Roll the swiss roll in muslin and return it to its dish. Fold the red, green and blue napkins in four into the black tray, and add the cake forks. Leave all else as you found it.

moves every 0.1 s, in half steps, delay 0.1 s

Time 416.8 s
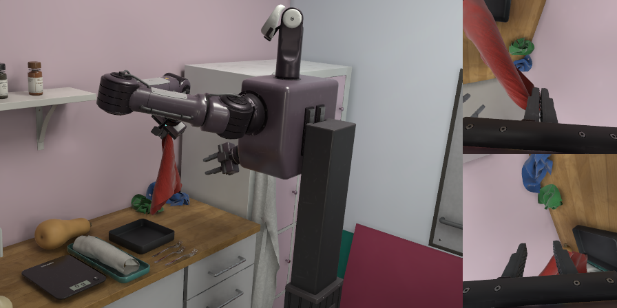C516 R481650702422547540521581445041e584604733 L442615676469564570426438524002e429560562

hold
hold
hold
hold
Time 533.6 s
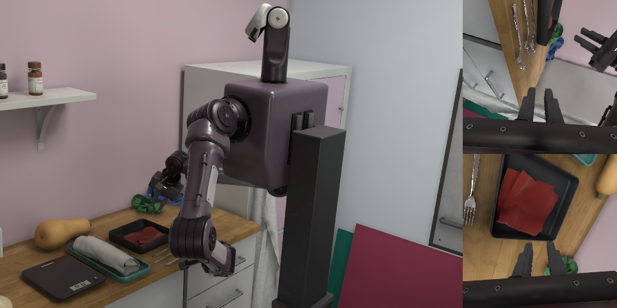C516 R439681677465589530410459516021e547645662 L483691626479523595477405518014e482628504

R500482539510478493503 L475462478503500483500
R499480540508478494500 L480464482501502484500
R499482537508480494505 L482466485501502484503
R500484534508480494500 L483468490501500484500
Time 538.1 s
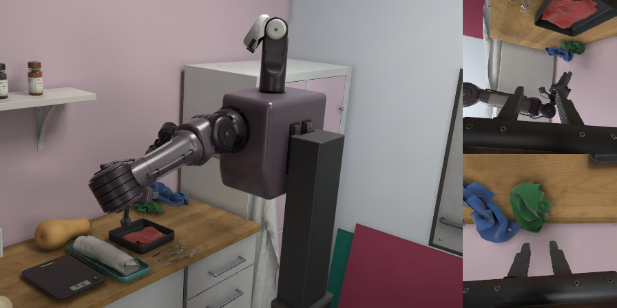C516 R424672733464588530441504419029e524636678 L438654633524534591403500526050e441600501

R504540499e498536504 L504540499e501550502
R504538499e497536502 L504538499e500548503
R503536500e497536502 L503536498e500544503
R503538500e497536502 L502536499e500546503
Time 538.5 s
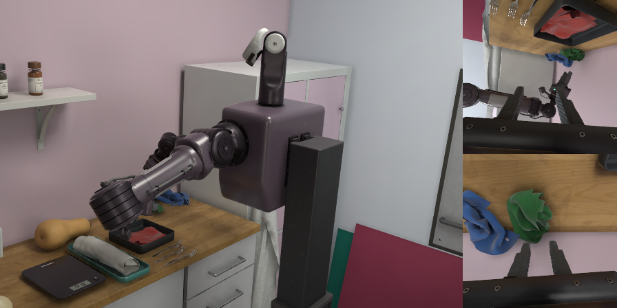C516 R424681732464588530441504419029e525645679 L438664633524534591403500526050e441610501

R503532500e496536501 L503532500e498542501
R503520500e494530502 L504520499e496530501
hold
hold
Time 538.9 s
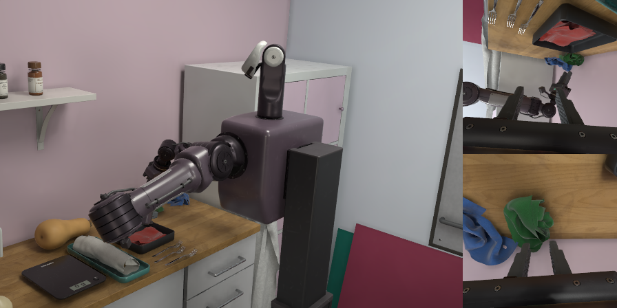C516 R424688733464588530441504419029e524654679 L438670633524534591403500526050e441617501

hold
hold
L502500499
R502500499502500499500
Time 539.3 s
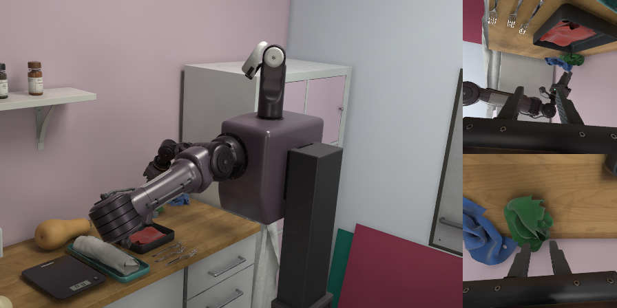C516 R424687733464588530441504419029e524654679 L438670633524534591403500526050e441617501

R500502500505498497500
R498504501506494491500
R496508501510490486500
R491510501513488484500
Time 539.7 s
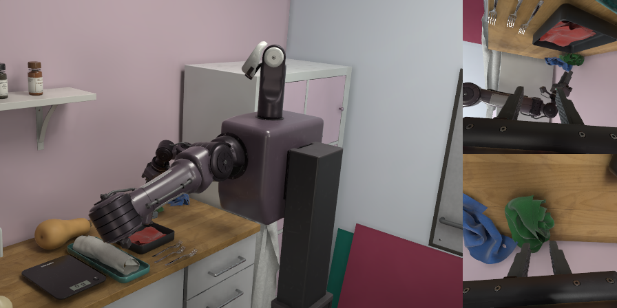C516 R423688733468589533444510418029e523653680 L438670633524534591403500526050e441617501

R491514504515488480500
R489514505517488479497
R490514502515488480500
R491512504513490484500
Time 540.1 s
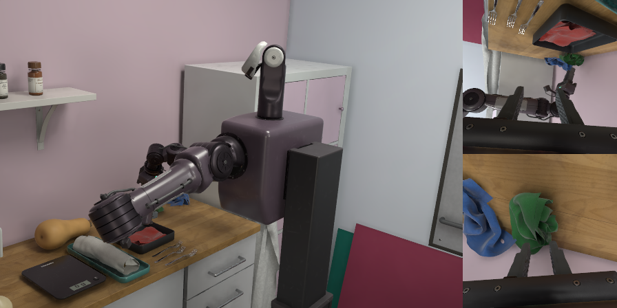C516 R420692733478589541455528415029e519646683 L438670633524534591403500526050e441617501

R493512505509492489500
R495512503505494494500
R496512505
R499512506
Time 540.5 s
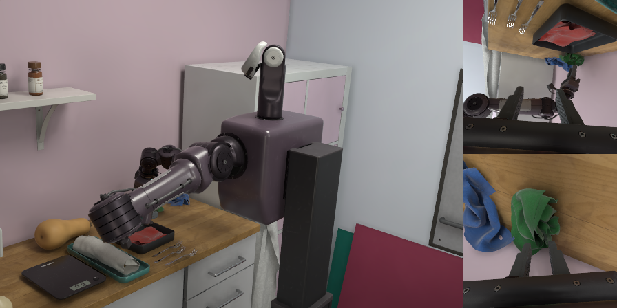C516 R418695735483588545462537415026e514641684 L438670633524534591403500526050e441617501

R500512507500500500500
R500514507
R502514506
R502510506
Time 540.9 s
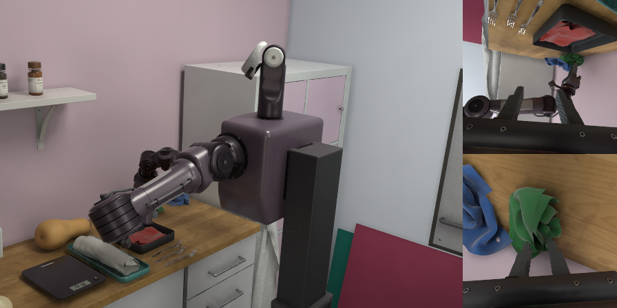C516 R417698736483588545462537415026e512639683 L438670633524534591403500526050e441617501

R502508506
R503508505
R504506502
R506502501
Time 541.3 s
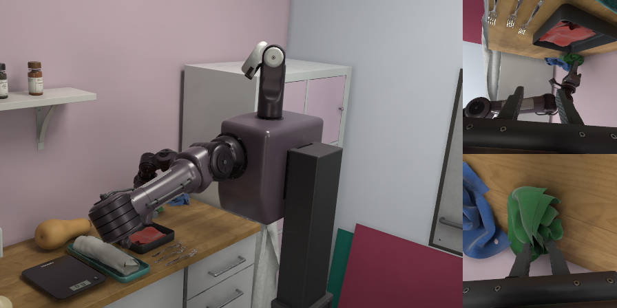C516 R417701738483588545463537415026e510637683 L438670633524534591403500526050e441617501

hold
hold
R504498499
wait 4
R506498498
hold
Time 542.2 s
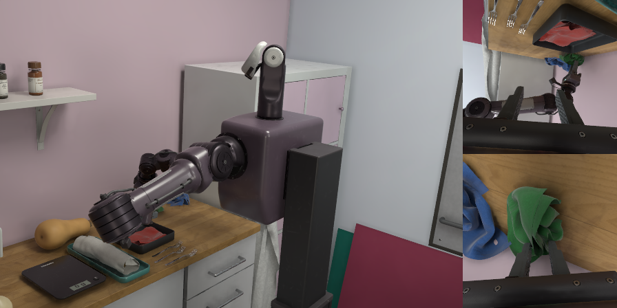C516 R416701738483588545462537415026e510637683 L438670633524534591403500526050e441617501

hold
hold
R504496499497500502500
R504496499493498505497
R506496498490496507500
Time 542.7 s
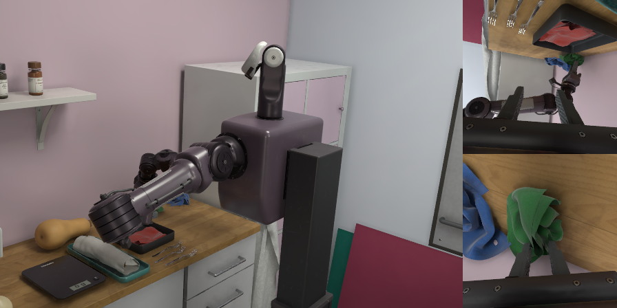C516 R417701738483588544462536415026e510638683 L438670633524534591403500526050e441617501

R506494498487496509500
R504494499489498508500
R504496499492498506500
R504498499495500503500
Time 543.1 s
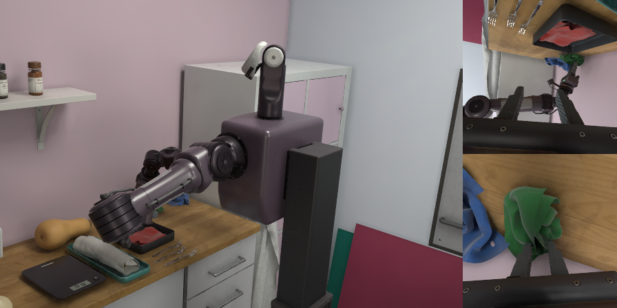C516 R417700738477590537462526411023e513639684 L438670633524534591403500526050e441617501

hold
hold
R504496499500500500493
hold
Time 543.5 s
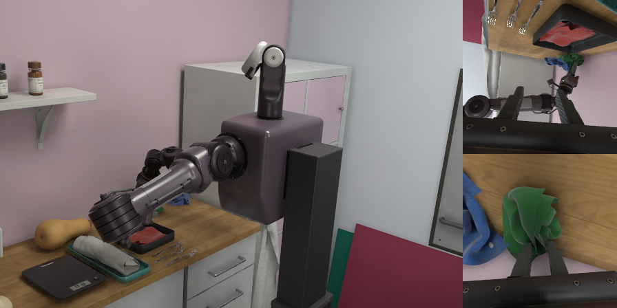C516 R417700738475591535462524411023e513640684 L438670633524534591403500526050e441617501

R504498499500500500494
hold
R504498499500498500497
hold
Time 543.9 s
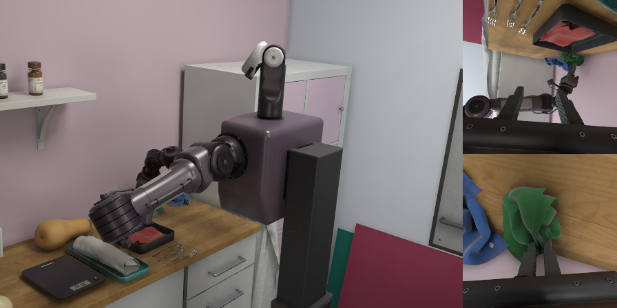C516 R417700738476591535462524411010e513639684 L438670633524534591403500526050e441617501

R504498499500500500497
hold
hold
hold
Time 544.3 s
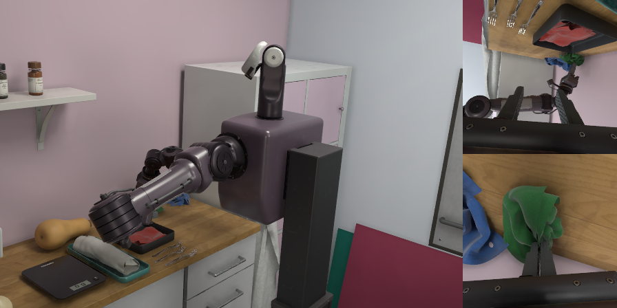C516 R417700738476591534463524410002e513639684 L438670633524534591403500526050e441617501

hold
R506498498500500500504
hold
R504498499
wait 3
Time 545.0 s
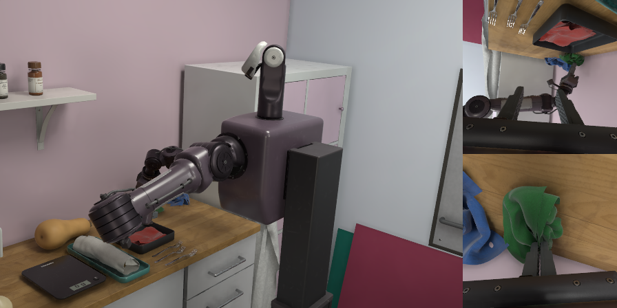C516 R417700738476591534463524410002e513639684 L438670633524534591403500526050e441617501

hold
R506496498
R506494498
R506492498
R507488495
R508486497
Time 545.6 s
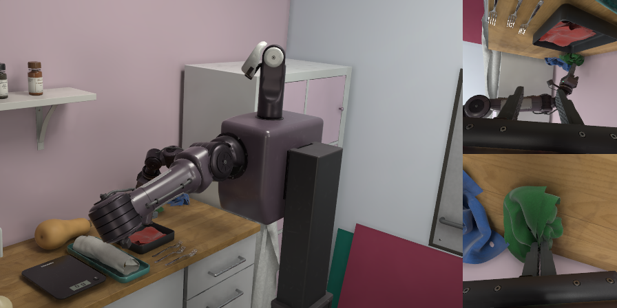C516 R417699737476591534463524410002e513640684 L438670633524534591403500526050e441617501

R508484497
R508482494
R508482494
R510480493498502501500
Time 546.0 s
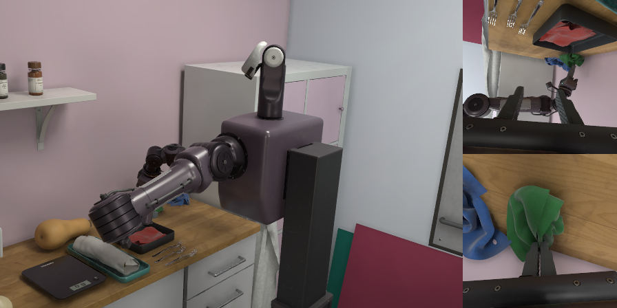C516 R418696737476591535463524410002e515641684 L438670633524534591403500526050e441617501

R511476492497504502500
R513468491496506505500
R514466488495508506500
R514464488495510506500
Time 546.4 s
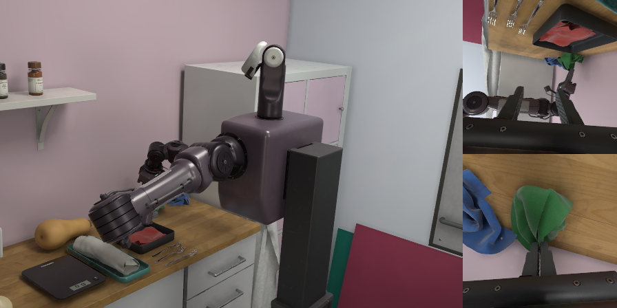C516 R420691735475591534460522411002e517644684 L438670633524534591403500526050e441617501

R514464488495512506500
R515466490493512505500
R513470491493510505500
R509476491496506505500
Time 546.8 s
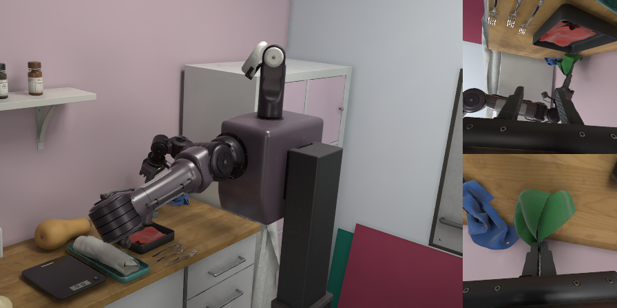C516 R422683733473591532452516414002e518647682 L438670633524534591403500526050e441617501

R507484495498504504500
R506492498
hold
hold
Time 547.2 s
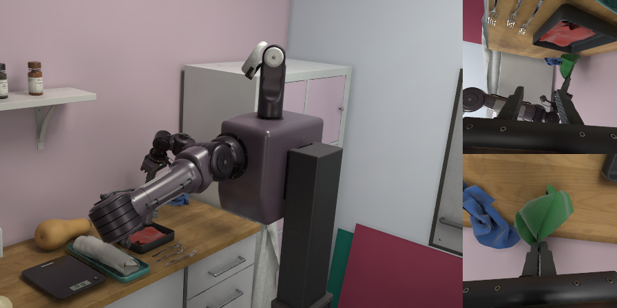C516 R423680731472591531448513415002e519649680 L438670633524534591403500526050e441617501

hold
hold
hold
R503500500
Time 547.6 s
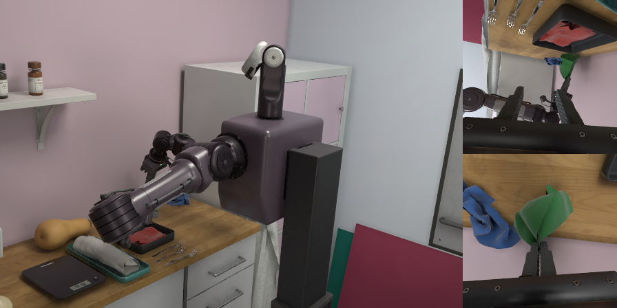C516 R423680731472591531448513415002e519649680 L438670633524534591403500526050e441617501

hold
R503498500
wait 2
R505496497498502501500
R507490495
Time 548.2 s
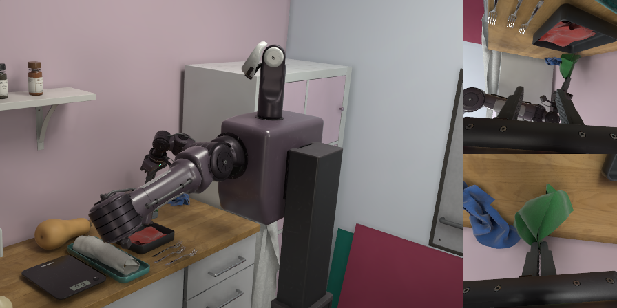C516 R423680732472591531448513415002e519649680 L438670633524534591403500526050e441617501

R508484494500500503500
R511480492501500504500
R516474489499502506500
R517470486499504506500
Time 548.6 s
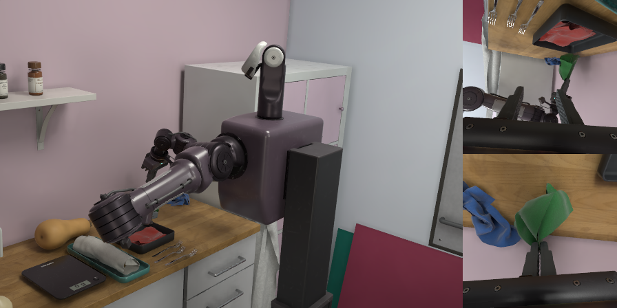C516 R424677730471591531447511416002e519650679 L438670633524534591403500526050e441617501

R519468485499504506500
R519466485499504506500
R520466483499502506500
R521464481500502507500
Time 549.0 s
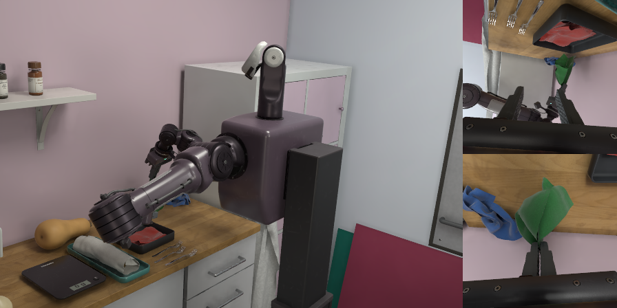C516 R428669727467589531444508417002e521654674 L438670633524534591403500526050e441617501

R522466482500504507500
R522468482500504507500
R521472481502504506500
R520476483501502504500
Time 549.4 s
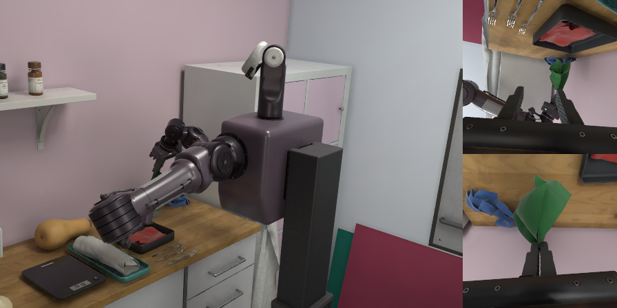C516 R432663723463587532443506418002e522657671 L438670633524534591403500526050e441617501

R520478483501502504500
R521480481502504506500
R522480475503504508500
R525480473503502508500
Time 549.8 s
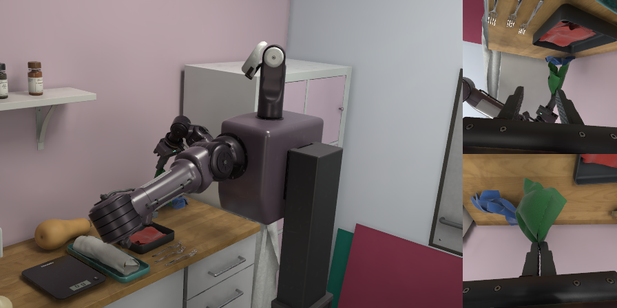C516 R436658719461585534440504420002e524660667 L438670633524534591403500526050e441617501

R525478470503502508500
R525480470503504508500
R524482468503504508500
R523482470504502509500
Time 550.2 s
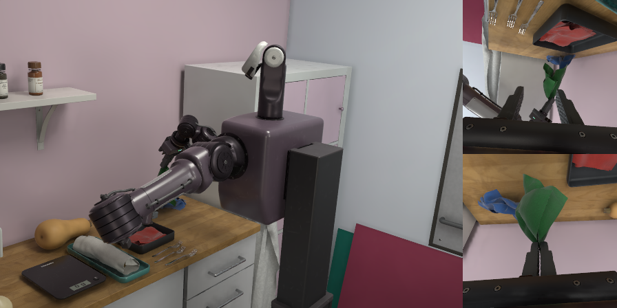C516 R440654712456582537438503421002e528663663 L438670633524534591403500526050e441617501

R524482471504502509500
R524484471505502507500e518510490
R522486472505502507500
R519486475503502508500
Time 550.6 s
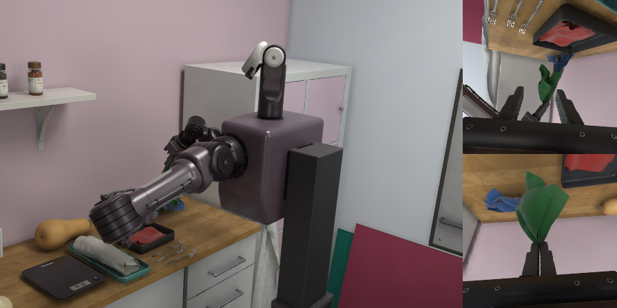C516 R445650705452578540437501422002e533667660 L438670633524534591403500526050e441617501

R517488479502502506500
R514490485502502503500
R512494489501502502500
R507496493
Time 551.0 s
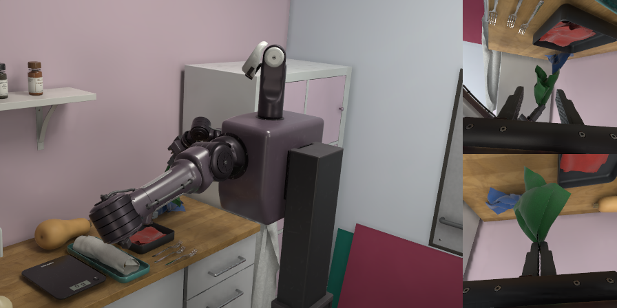C516 R448648700449575543436501423002e537668660 L438670633524534591403500526050e441617501

R505498497
R504498499501500502500
hold
hold
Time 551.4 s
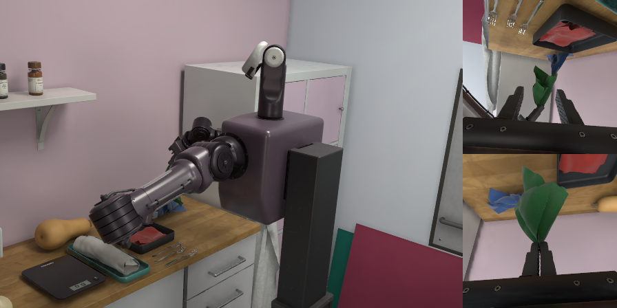C516 R449648700449574544435501424002e538668660 L438670633524534591403500526050e441617501

hold
hold
hold
hold
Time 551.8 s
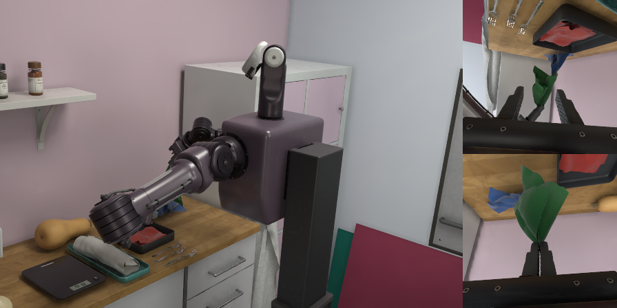C516 R449648700449574544436501424002e538669660 L438670633524534591403500526050e441617501

hold
hold
hold
hold
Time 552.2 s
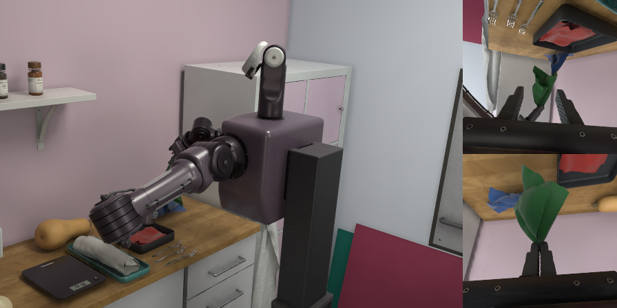C516 R449648700449574544436501424002e538669660 L438670633524534591403500526050e441617501

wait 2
R502496503
R501496509
R500494514501500502500
R499490520
R500488524502500503500
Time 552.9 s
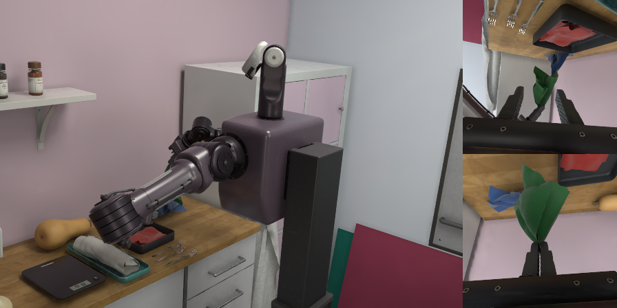C516 R448647701449574544436501424002e537668660 L438670633524534591403500526050e441617501

R500488527
R499486530502500503500
R497484531503500505500
R497484531
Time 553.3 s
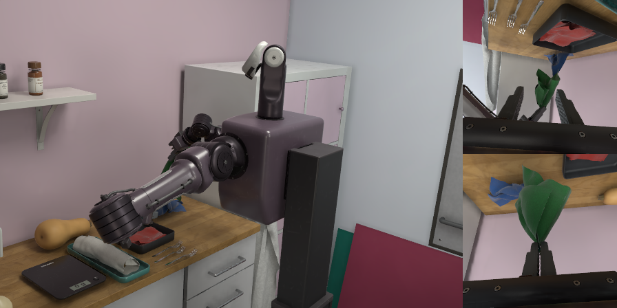C516 R447644707447572545436500423002e535667661 L438670633524534591403500526050e441617501

R499484530502500503500
R498482526502502503500
R499484523502502503500
R498482521502500503500
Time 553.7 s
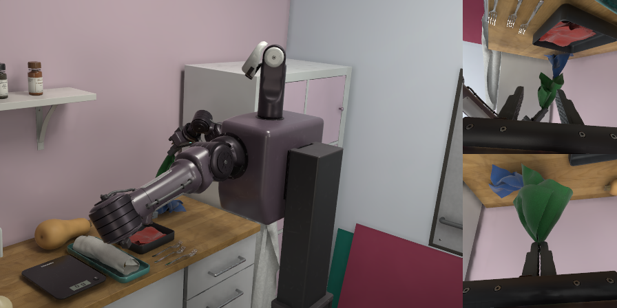C516 R446641714446570546435500424002e533665664 L438670633524534591403500526050e441617501

R499480520503500505500
R500476517
R501474519502500503500
R501472519502500503500
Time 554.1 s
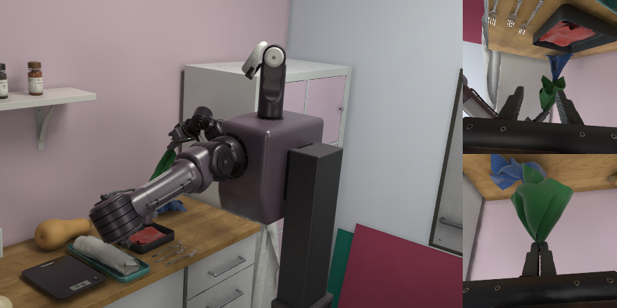C516 R445637718444568548435500424002e530664666 L438670633524534591403500526050e441617501

R500470517503500505500
R500468517503500505500
R500468517504500502500
R500468517504500502500
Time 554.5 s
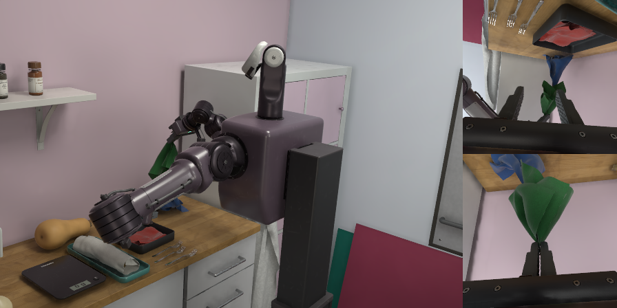C516 R444631722442565549435500424002e527661667 L438670633524534591403500526050e441617501

R499470516502500503500
R499472513502500503500
R501474512502500503500
R502478510502500503500
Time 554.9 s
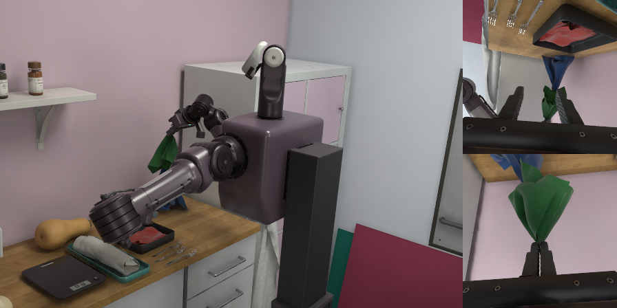C516 R443624725441563550436501424002e523658670 L438670633524534591403500526050e441617501

R503482508
R503486505501500502500
R502490503
hold
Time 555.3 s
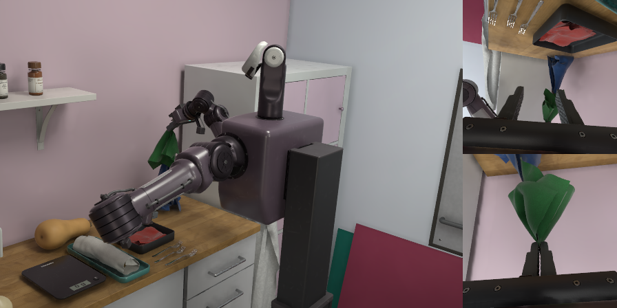C516 R443620727440562551436500424002e521656670 L438670633524534591403500526050e441617501

hold
hold
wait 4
L505498507500500500504
L504500517500498500507
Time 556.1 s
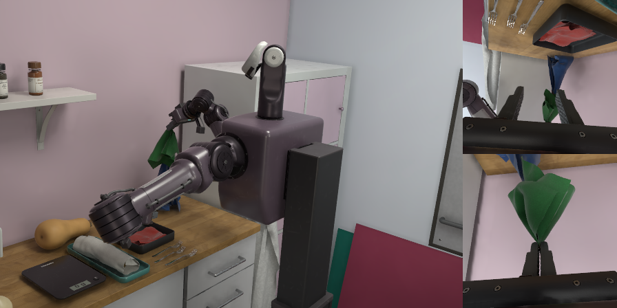C516 R443620727440562551436500424002e521656671 L438670633524534591403500526050e441617501

L505500531500496500500
L507502544500494500511
L508502560501494502500
L509502572501492502503
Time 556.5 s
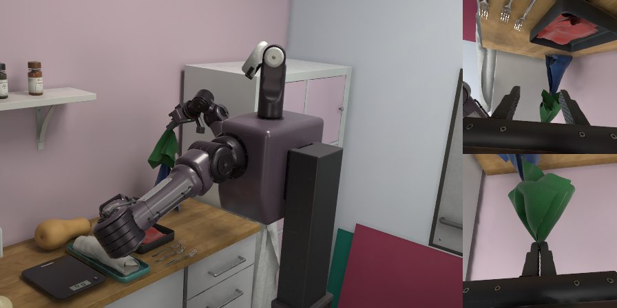C516 R443620727440562551436501424002e521656671 L438670641522534592403500523061e442627504

L510502581500490500500
L510504588502490499504
L511504595503490500500
L511504600501488502503
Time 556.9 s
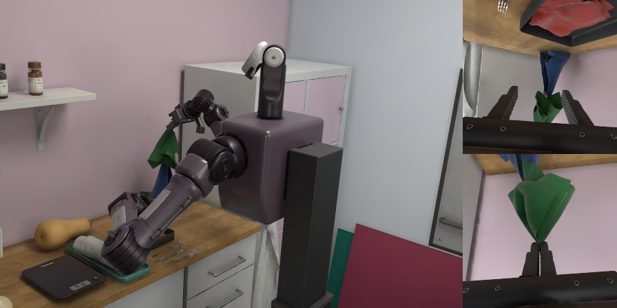C516 R443620728440562551436501424002e521656671 L440672660515533593401500516068e443645518

L512504604500486500500
L510506605500486500504
L507506605500488500500
L506506603502488499504
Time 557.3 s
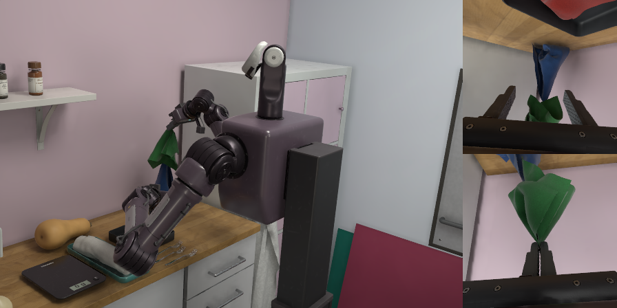C516 R443620728440562551435500424002e521656671 L442673687506532594400500506075e446660545

L506506599503488500500
L504506593501488502503
L501504585500488500500
R503498498 L500506576500490500503
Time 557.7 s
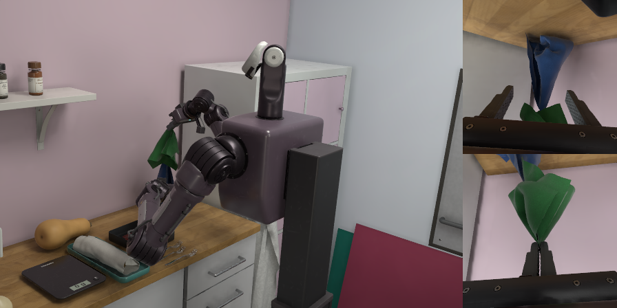C516 R443620728440562551436500424002e521656671 L443674706499531595400500499082e449663561

L497506566500492500500
L496504557502492499500
L494504548
L494504543500496500500
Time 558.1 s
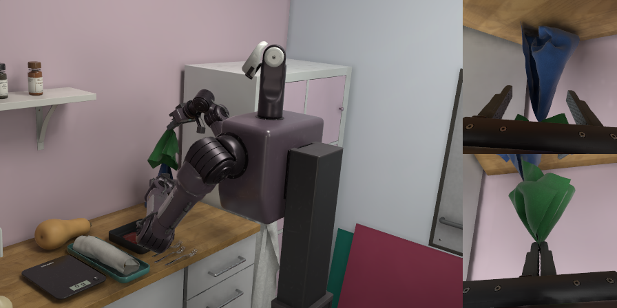C516 R443620728440562551436500424002e521656671 L443675721494531595400500494085e452661577

L492504545500494500500
L494504543
L494502543500496500500
L493502542500496500500
